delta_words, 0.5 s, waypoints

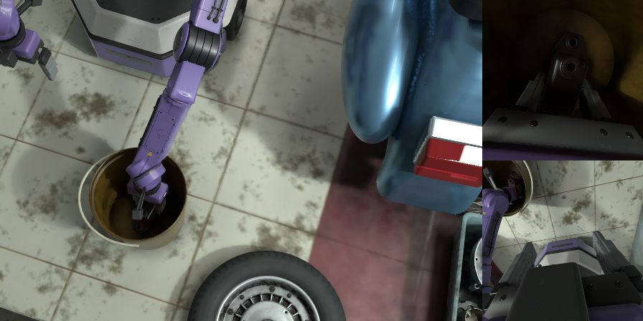R -419 1163 603, 0 100 0, -95 0 31, 94. L -219 1638 432, -7 99 -15, -92 0 39, 55. Camera 1693, 2 95 32, 100 -2 0

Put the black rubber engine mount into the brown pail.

R right 0 L down 19 tipnear 1 open 17
